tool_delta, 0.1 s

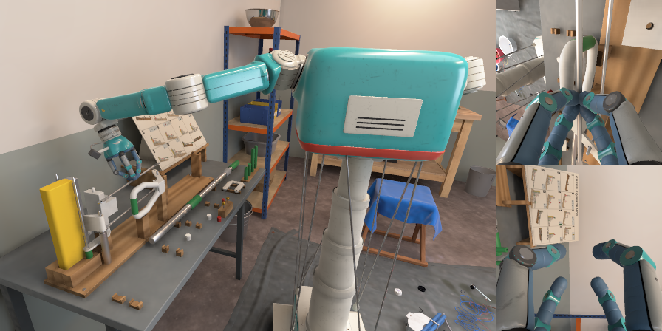R 283 195 1206, -99 3 12, 7 -70 71, 42, tips 0 -28 123, 28 0 123, 0 28 123, -28 0 123. L -338 371 799, 42 90 -11, -79 31 -53, 2, tips 0 7 122, 8 0 123, 0 -8 123, -9 0 123. Base. Camera 584, 2 37 93, 100 -4 0

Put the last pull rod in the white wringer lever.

R500500500500500500501t500500499i500500500m500500500r500500500 L504506499500501500498t500495497i490500495m500510495r509500495 B500500500
